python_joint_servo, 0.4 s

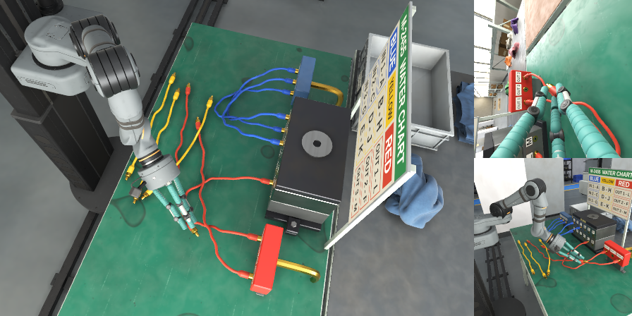R joints 7 42 56 135 13 -77 -130, 565 -361 114, 63 -52 -58, -78 -48 -41, 21. Torso joints 831. Base. Camera 717 -647 1081, -6 48 -88, 97 23 6
arm.servo_j([0.121, 0.737, 0.979, 2.350, 0.231, -1.345, -2.276])
arm.gripper.move(0.021)
torso.move(0.831)
base.move(0.000, 0.000, 0.000)

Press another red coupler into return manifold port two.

arm.servo_j([0.370, 0.545, 0.937, 2.171, -0.254, -1.091, -2.300])
arm.gripper.move(0.010)
base.move(0.000, 0.000, 0.001)
